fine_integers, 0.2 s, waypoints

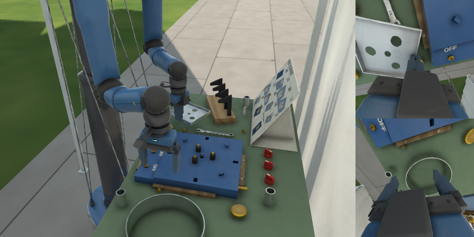R 398 -396 183, 0 0 -100, 100 9 0, 94. L 272 32 85, 1 -1 -100, -31 -95 0, 2. Base. Camera 736 -1004 768, -35 78 -52, 91 40 -1
39850,-39554,18328,21153,23182,15,9400,27229,3204,8520,30971,-4866,151,235,0,0,0

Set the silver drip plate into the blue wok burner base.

39856,-39582,18303,21157,23188,24,9400,30078,-1960,9830,29929,-9421,30,37,13,9,2
